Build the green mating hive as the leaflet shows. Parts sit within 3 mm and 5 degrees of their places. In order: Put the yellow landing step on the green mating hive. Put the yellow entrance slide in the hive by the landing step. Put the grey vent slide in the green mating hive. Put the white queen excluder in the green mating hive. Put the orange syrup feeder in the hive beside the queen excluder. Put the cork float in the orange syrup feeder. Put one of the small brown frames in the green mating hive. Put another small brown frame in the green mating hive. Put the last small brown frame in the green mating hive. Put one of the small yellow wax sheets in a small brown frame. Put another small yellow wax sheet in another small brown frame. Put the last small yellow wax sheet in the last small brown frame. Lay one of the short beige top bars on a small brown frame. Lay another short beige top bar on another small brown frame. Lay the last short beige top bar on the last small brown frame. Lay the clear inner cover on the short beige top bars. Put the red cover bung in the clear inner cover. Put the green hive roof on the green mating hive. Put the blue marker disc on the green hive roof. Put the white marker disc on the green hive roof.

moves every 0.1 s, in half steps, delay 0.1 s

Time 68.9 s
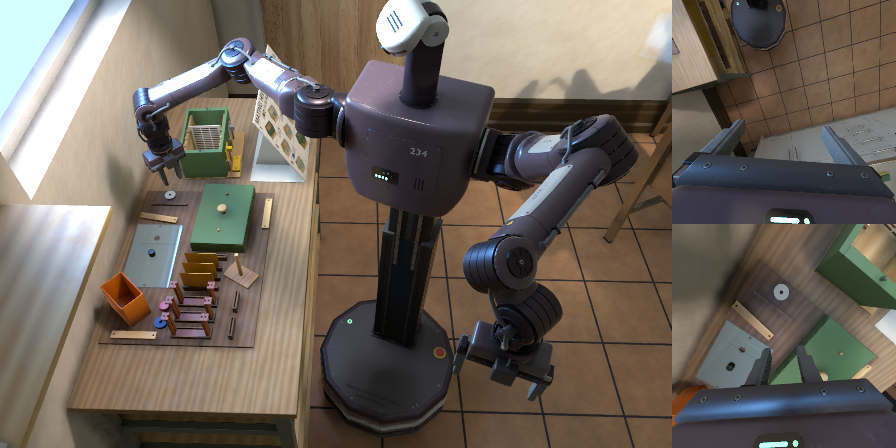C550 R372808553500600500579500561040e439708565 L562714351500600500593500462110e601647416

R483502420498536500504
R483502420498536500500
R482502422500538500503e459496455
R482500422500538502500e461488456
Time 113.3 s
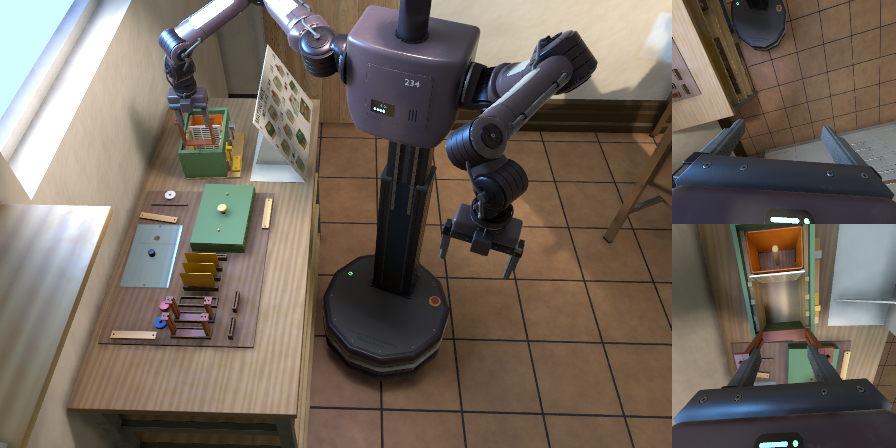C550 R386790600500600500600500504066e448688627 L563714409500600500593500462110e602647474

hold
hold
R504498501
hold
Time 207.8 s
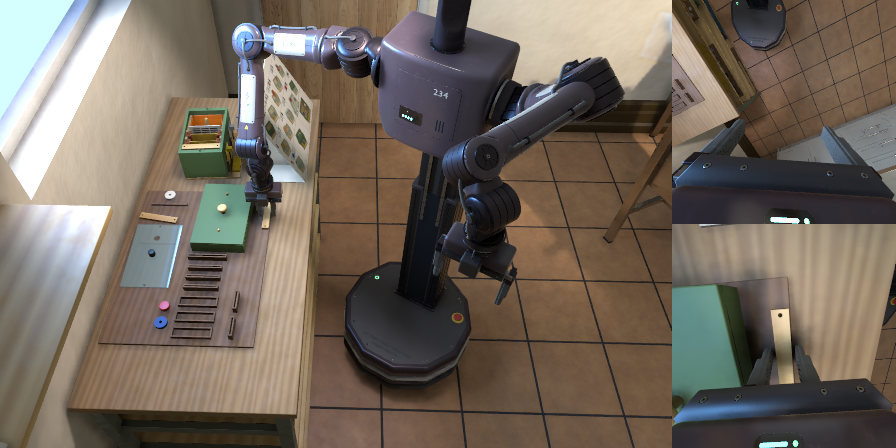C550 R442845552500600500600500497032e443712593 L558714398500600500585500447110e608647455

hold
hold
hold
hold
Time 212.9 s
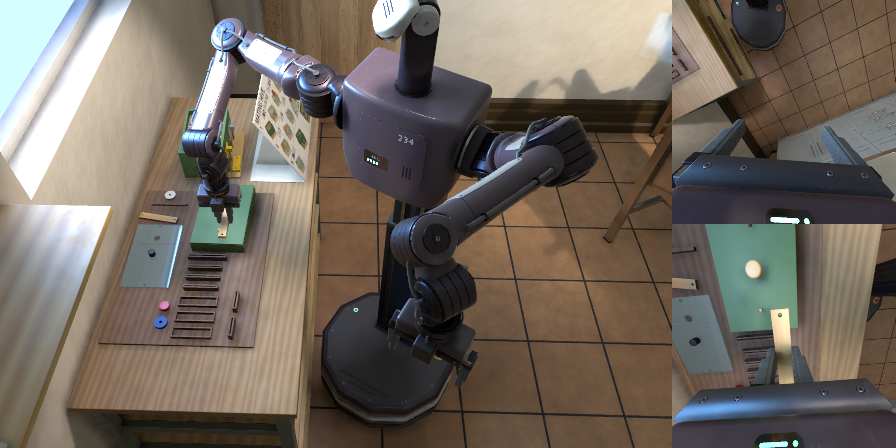C550 R419806513500600500600500497021e433701576 L535714359500600500585500447110e585647415

hold
hold
hold
R499494524500494500500
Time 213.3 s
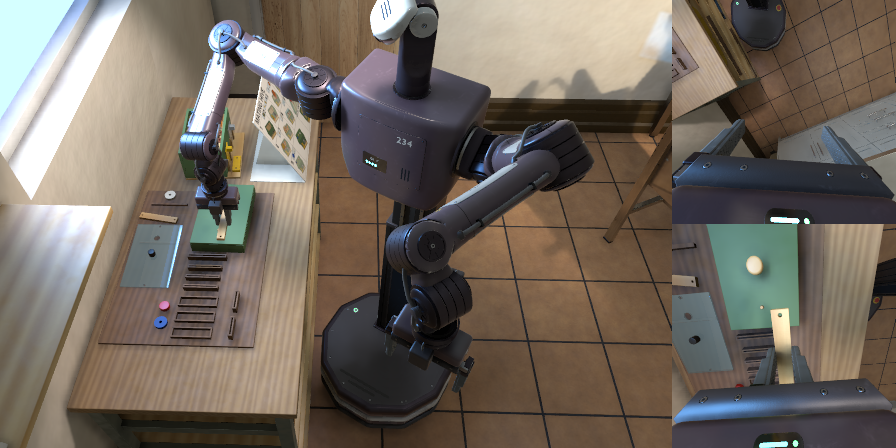C550 R418807511500600500600500497021e433701575 L534714357500600500585500447110e585647415

R489494543500486500500 L504500502
R485496553500480500500
R485498555502474502500
R482498559502470502500
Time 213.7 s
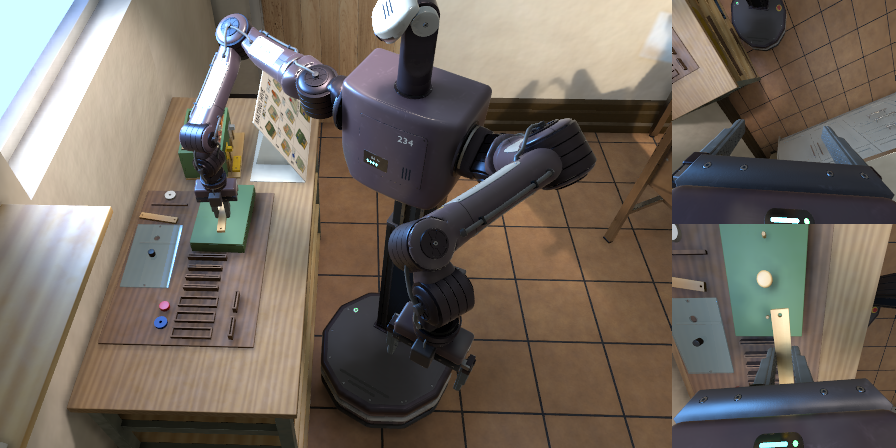C550 R415806521500600500600500509021e439698581 L534714358500600500585500447110e584647415

R482498563500466502500
R482500569500464502500
R479500575502462502500e531488522
R479500579502462500500
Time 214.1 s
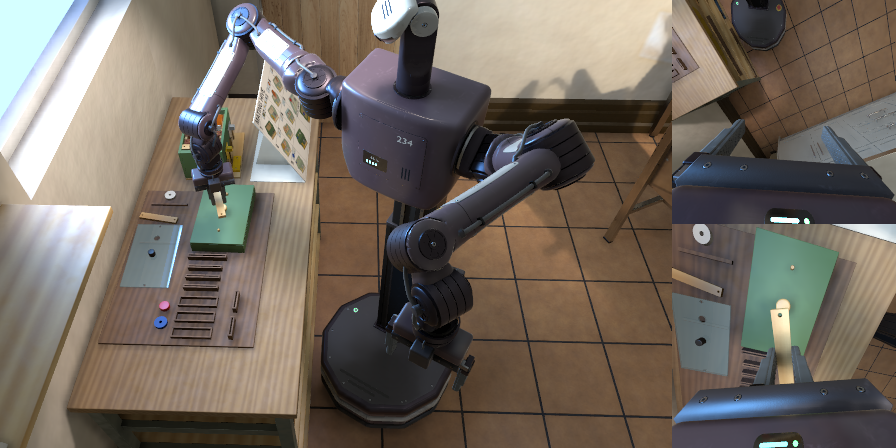C550 R411806533499600500595501531021e444695586 L534714358500600500585500447110e584648415

R477502579502462502500
R477502579500462502500
R477500577500464502500
R477500577502464502500
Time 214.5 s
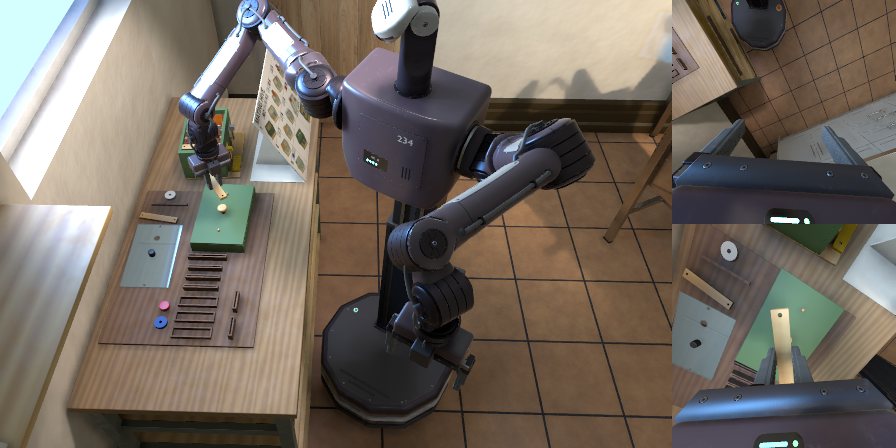C550 R405807552498600501580501560021e451690590 L534714358500600500585500447110e584648415

R477500579502462502500e512490505
R479500579502462502500
R477500577502462502500
R477502577502462500500
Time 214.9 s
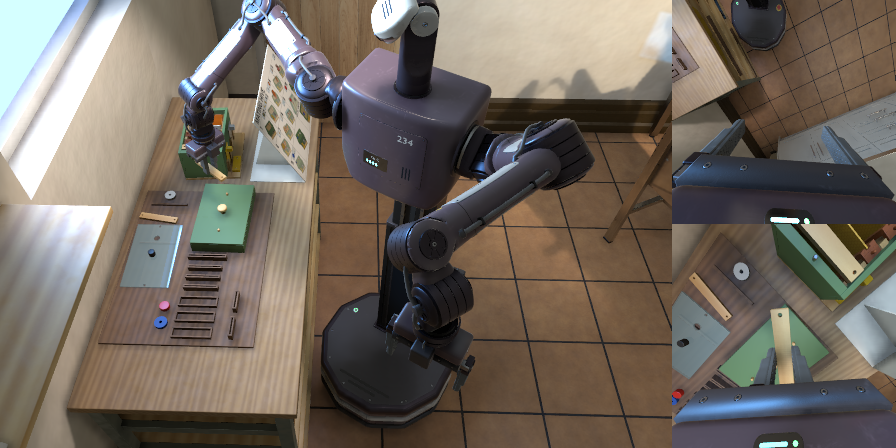C550 R400807567497600501563501577021e453688590 L534714358500600500585500447110e584648415

R479502577500464500500
R477500579500464502500
R477500579502462502500
R479500577502462502500
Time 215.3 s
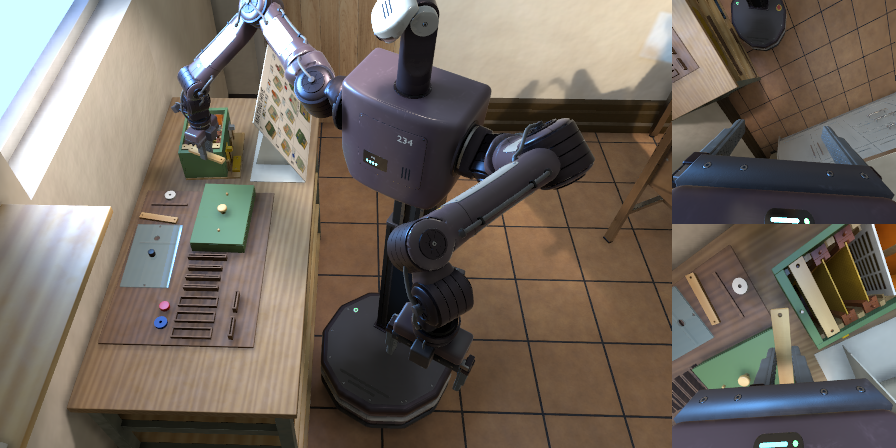C550 R394808584496600500539501592021e452686589 L534714358500600500585500447110e584648415

R479500577502464502500e483508491
R480500571502466502500e481514491
R482500563500470502500
R487500551500476502500
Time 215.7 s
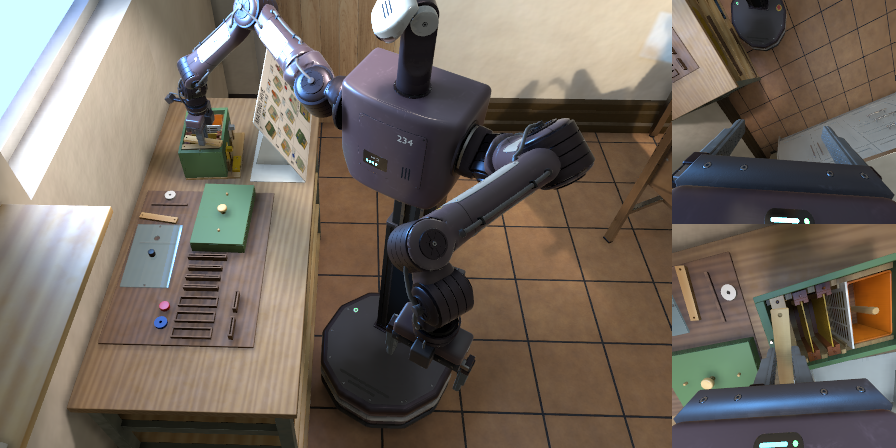C550 R389808600495600500512500599021e448687587 L534714358500600500585500447110e584648415

R492500538502482500500
R494498528502488500500
R497498520500490502500
R499498510
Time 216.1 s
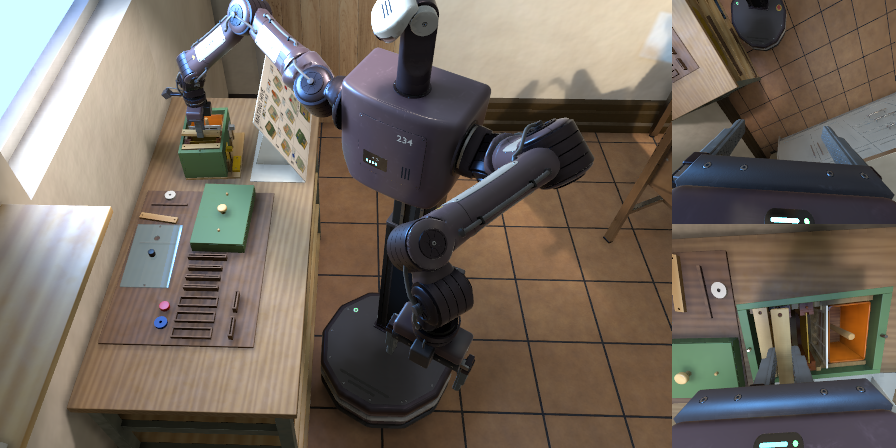C550 R386809609495600500498500600021e444689585 L534714358500600500585500447110e584648415

R502498502
hold
hold
R504512500500500498500
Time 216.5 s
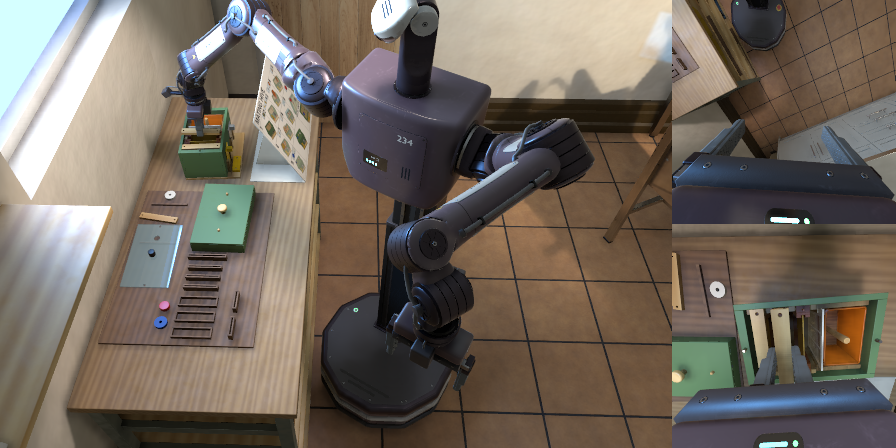C550 R386809611494600499495500600021e444689585 L534714358500600500585500447110e584648415

R504526500
R502524498
R502514500
R504506502
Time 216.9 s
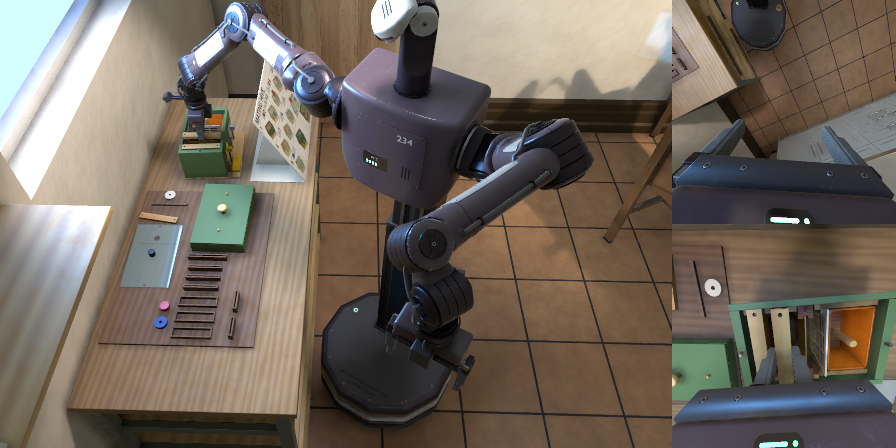C550 R386814611495600499495500600021e442693584 L534714358500600500585500447110e584648415

R506502500500500498500
R506502500500500496500
R504504500500500494500
R504506500500500494500
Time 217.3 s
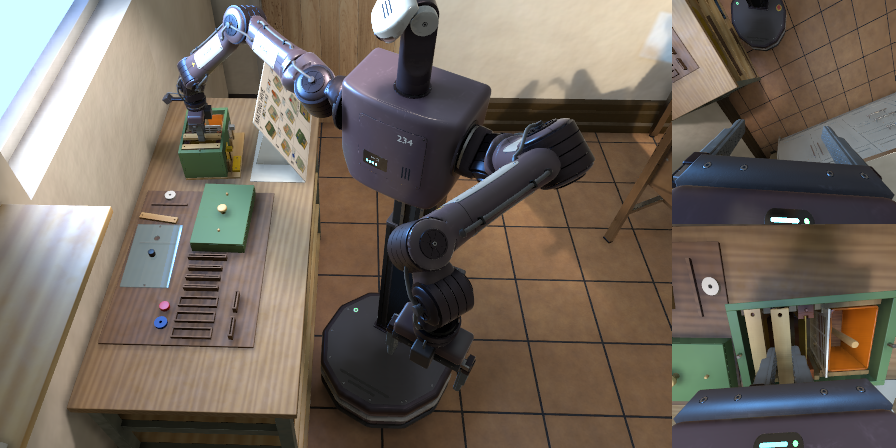C550 R386815611498600500495500600021e440694582 L534714358500600500585500447110e584648415

R504508500500500496500
R504508500500500498500
R504508500
R504504502
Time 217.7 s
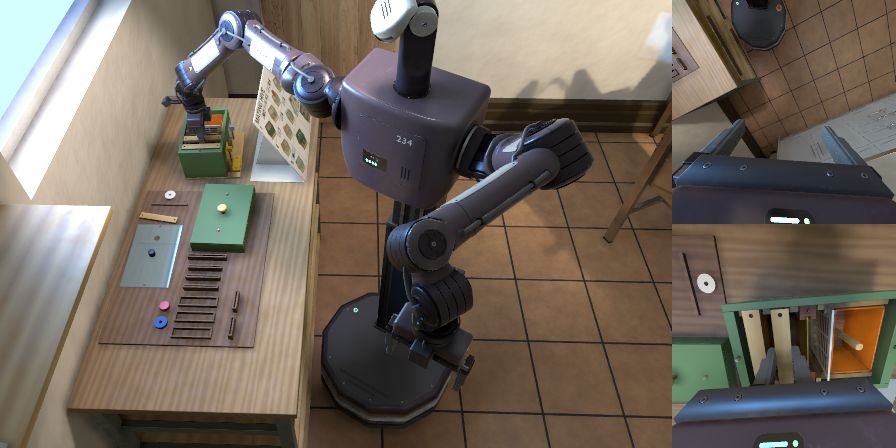C550 R386817610500600500495500600021e439696581 L534714358500600500585500447110e584648415

hold
hold
R504498500500500500510
R504498500500500500505
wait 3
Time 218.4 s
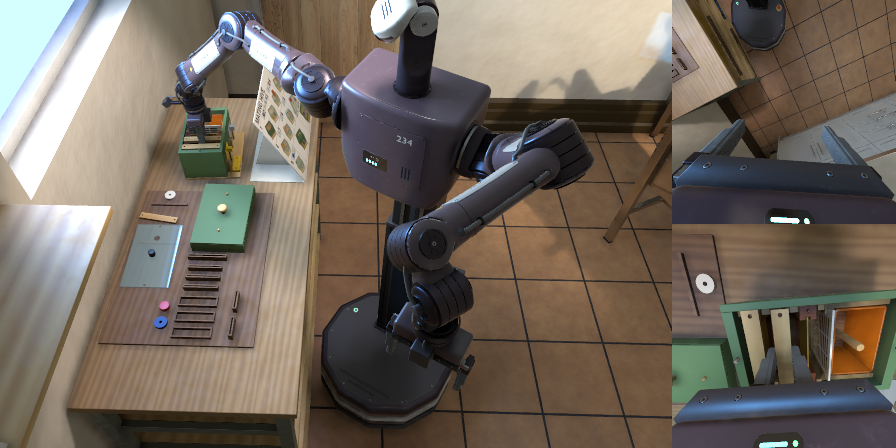C550 R386817610500600500496500600021e438696581 L534714358500600500585500447110e584648415

hold
hold
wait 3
R502500500
hold
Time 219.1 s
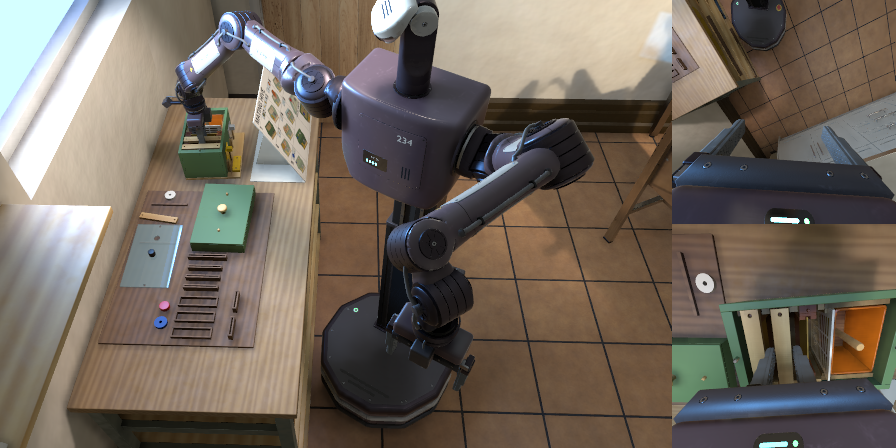C550 R386817611500600500495500600026e438696581 L534714358500600500585500447110e584648415

hold
hold
R504478500
R502456496
R495444482500502500500
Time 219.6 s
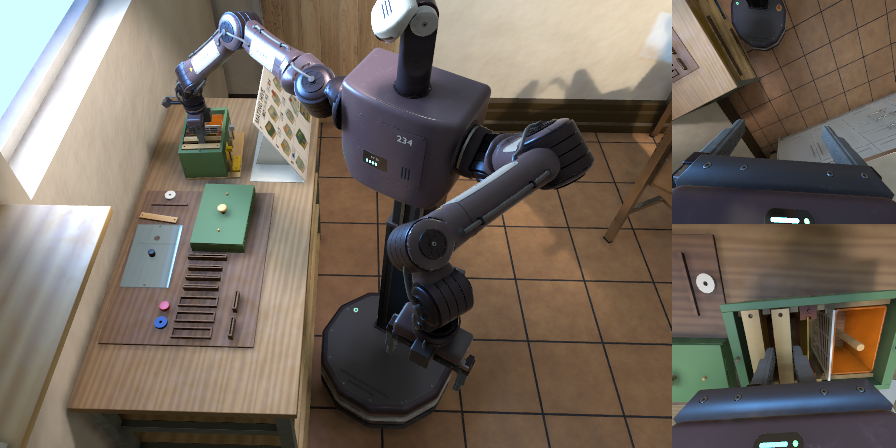C550 R386816610500600500495500600026e439695581 L534714358500600500585500447110e584648415

R487448457500504500500
R478476433500506500500
R469504416500510500500e485514489
R466518408500510500500
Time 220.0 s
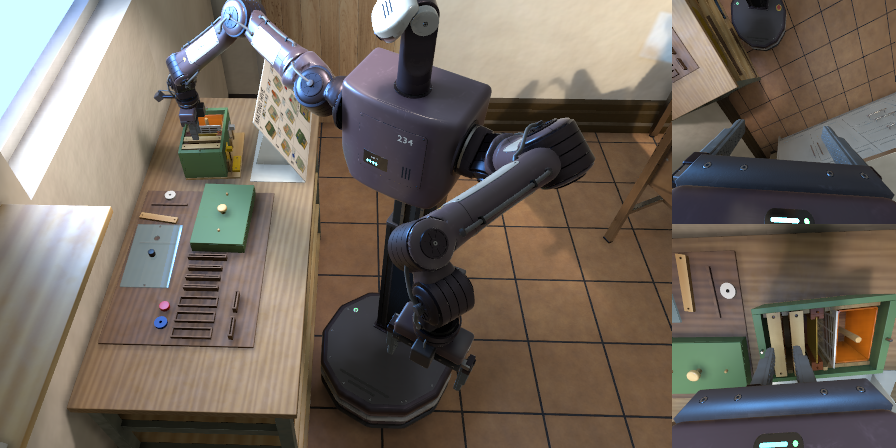C550 R382807599500600500499500600026e440690581 L535714358500600500585500447110e584648415

R466520408500510500500
R469526412500510500500
R471532414500510500500
R473540418500508500500
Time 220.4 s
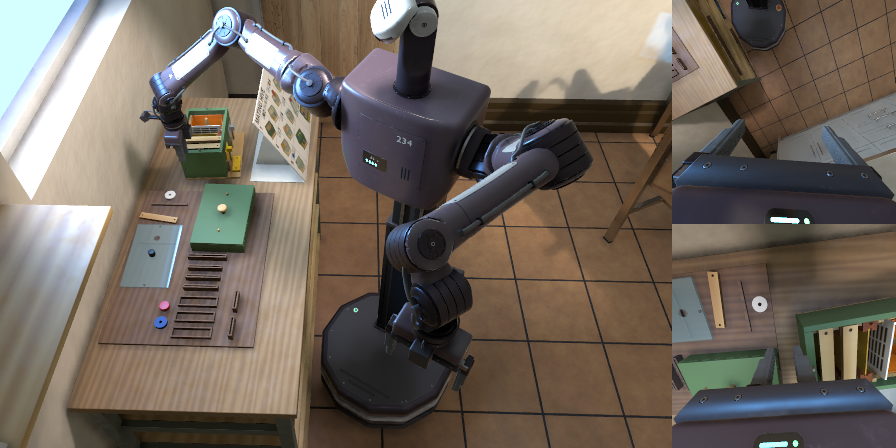C550 R374813579500600500507500600026e433696575 L534714358500600500585500447110e584648415

R473548418500508502503
R473554422500508502500
R473554426500508500500
R476548432500508500500
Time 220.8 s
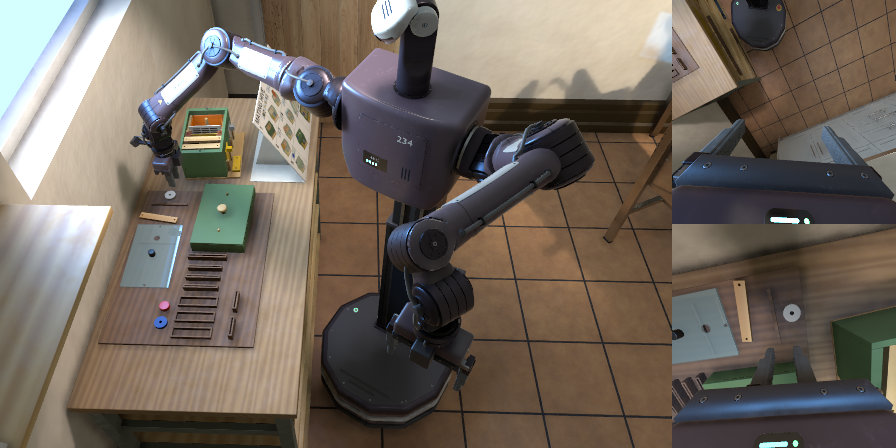C550 R368822564500600500513500599029e427703567 L534714358500600500585500447110e584648415

R482540441
R485532453500504502500
R490524463500504502500
R493516478 L506498502
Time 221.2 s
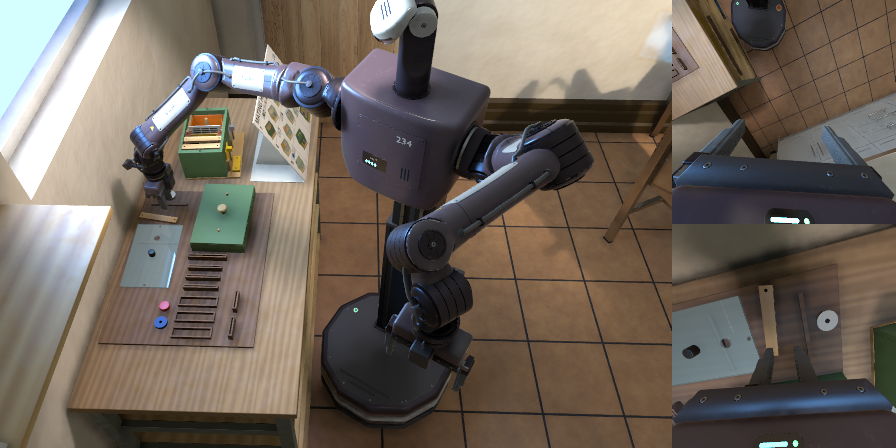C550 R362833549500600500518500598029e421714555 L534714358500600500585500447110e585648415

R497508488500502500500
R500502494
hold
hold
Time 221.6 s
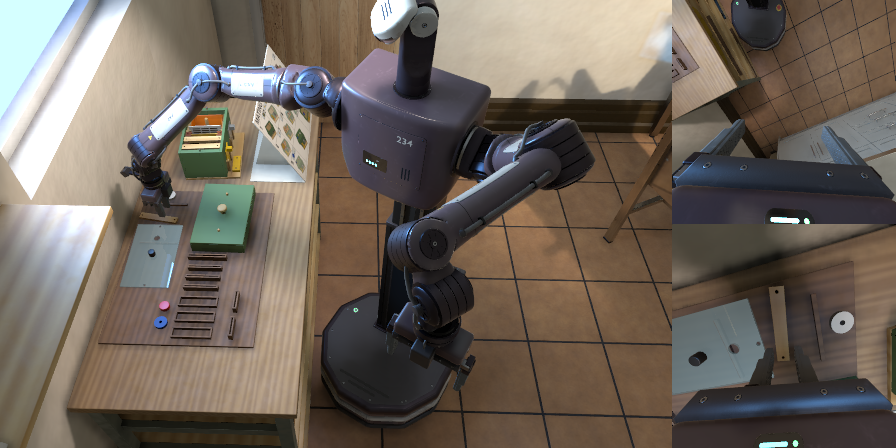C550 R362835547500600500519500598029e420716552 L534714358500600500585500447110e585648415

hold
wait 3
R504496502
hold
hold
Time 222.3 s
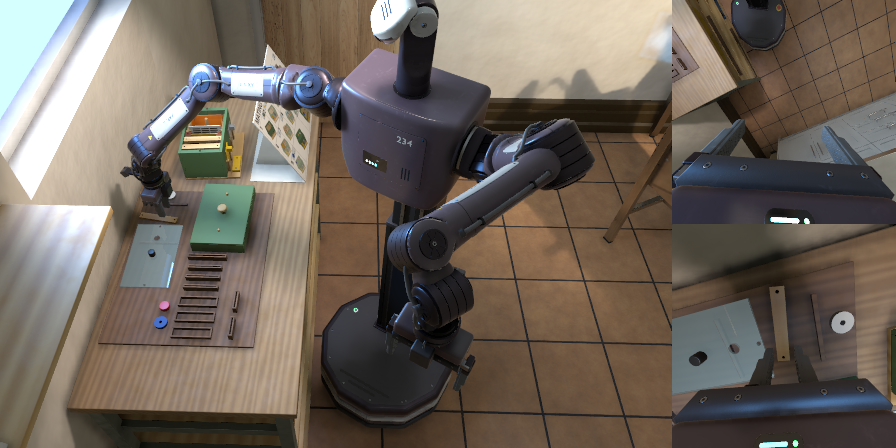C550 R362835547500600500519500598029e420715553 L534714358500600500585500447110e584648415

hold
R502508498500500500504
R500518496
R500526496
R502530500
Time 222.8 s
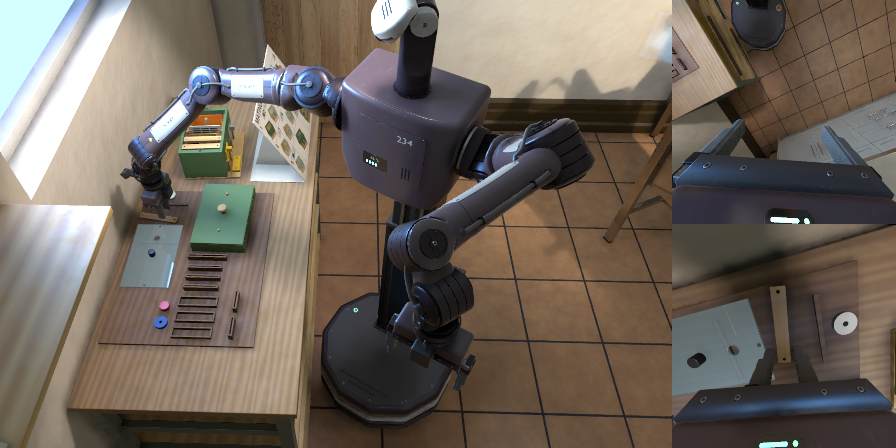C550 R361838546501600500519500598029e420719550 L534714358500600500585500447110e584648415

R502532502
R504528502
R504514500
R504502500498500502500
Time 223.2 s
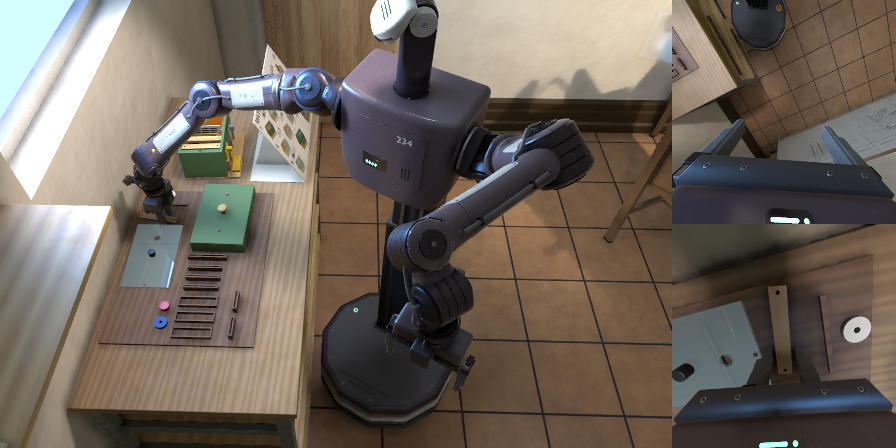C550 R361845546501600500519500598033e420724546 L534714358500600500585500447110e585648415

hold
R504496502500500500480
hold
hold
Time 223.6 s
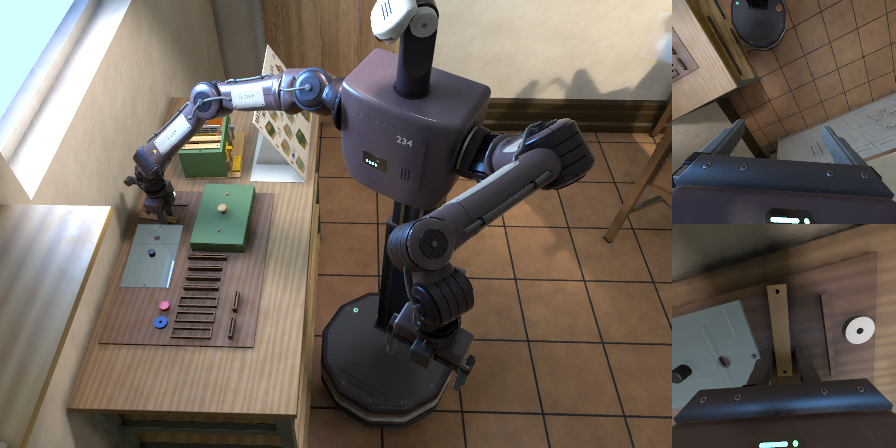C550 R361845546500600499519500598033e420724546 L534714358500600500585500447110e585648415

hold
R504498500
hold
hold
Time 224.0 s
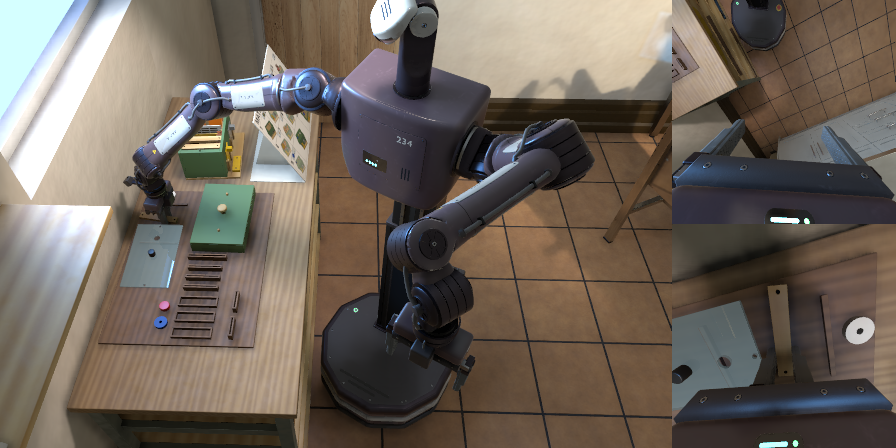C550 R361845546500600500519500598021e420724546 L534714358500600500585500447110e584648415

hold
R502474500e496476504
R504448504
R512428525500498502500
R525422548500496502500
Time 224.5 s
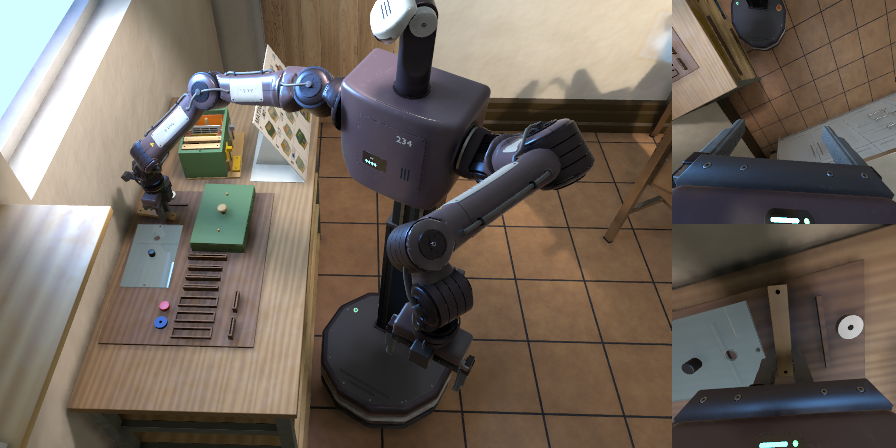C550 R362836548500600500518500598021e420715553 L534714358500600500585500447110e585647415

R534426570500494500500
R539436583500492500500
R539442589500492502500
R539444589500492502500
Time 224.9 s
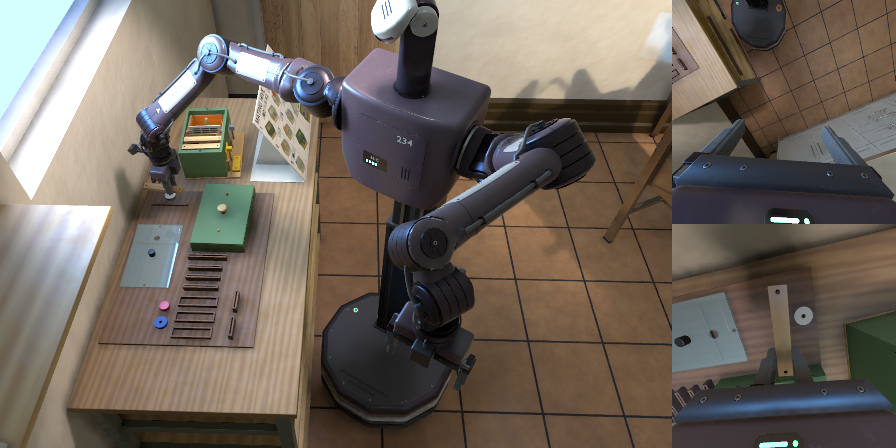C550 R369821565498600500513500599021e428701570 L535714358500600500585500447110e585647415

R539444587500492500500
R541446589500492500500
R542456593500492502500e544464539
R544468597500492502500e536474530
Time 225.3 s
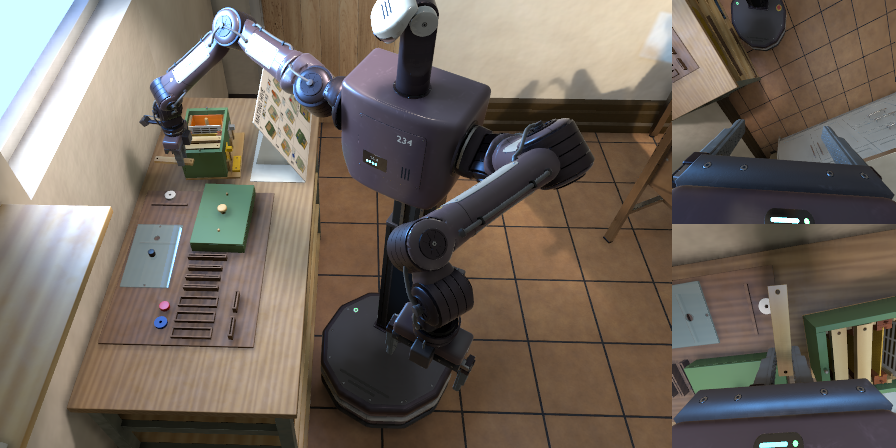C550 R376811582498600500507500600021e436693578 L534714358500600500585500447110e584648415

R544484601500492502500e529482522
R544496601500492502500e523492517
R540500595500492502500
R537500584500492502500
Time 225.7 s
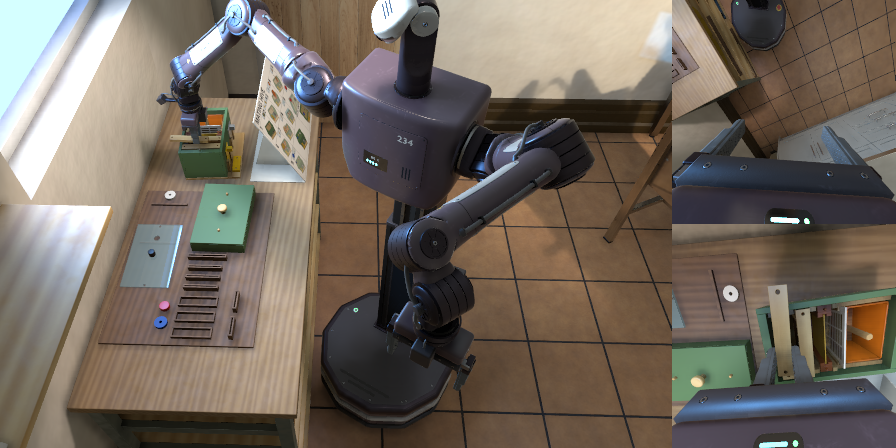C550 R386809606496600499500501600021e444689584 L534714358500600500584500447110e584648415

R532500570500494502500
R527498554502494502500
R520498537
R513498523
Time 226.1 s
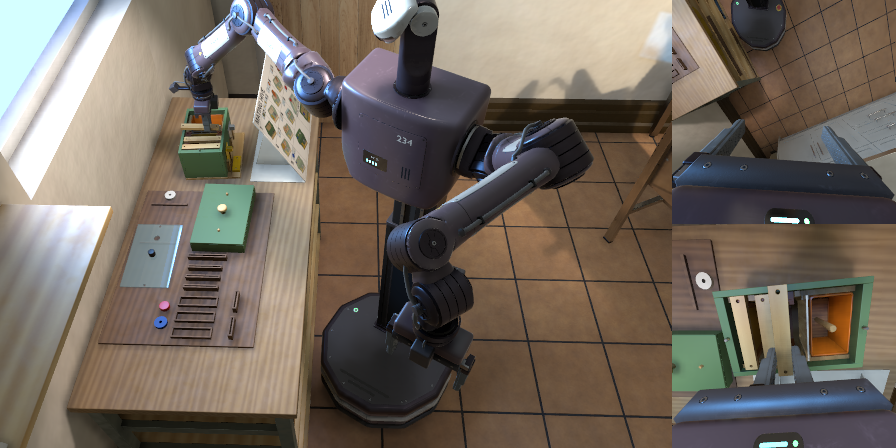C550 R391809619495600500496500600021e446689586 L534714358500600500584500447110e584648415

R505498510500500500500
hold
R502500500
hold
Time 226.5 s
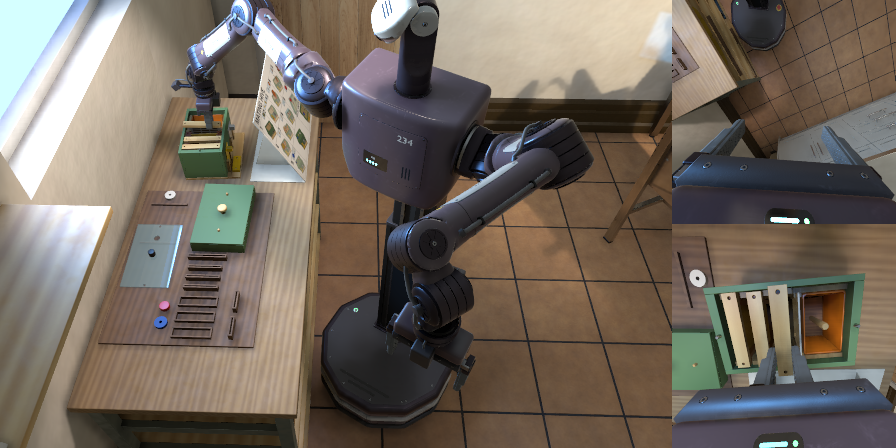C550 R392809620495600500496500600021e446689586 L534714358500600500585500447110e584648415

hold
R504506500
R504514500
R502516500
